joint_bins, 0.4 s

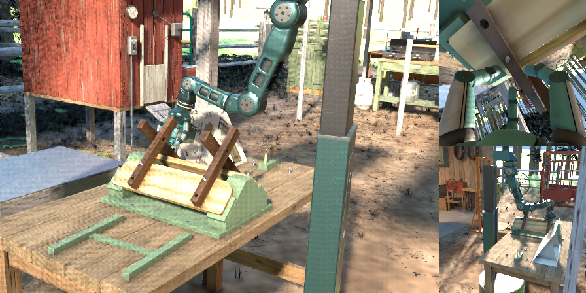R joints 8 14 93 8 -93 -108, 494 60 172, 7 71 -70, -31 68 66, 49, tips 0 -32 152, 28 16 152, -29 17 152. Torso joints 799. Base. Camera -316 1778 641, 32 -91 -25, -94 -34 4

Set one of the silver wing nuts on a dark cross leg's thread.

161 117 157 106 104 104 78 128 127 129 130 129 129 126 129 129 128 128 128 128
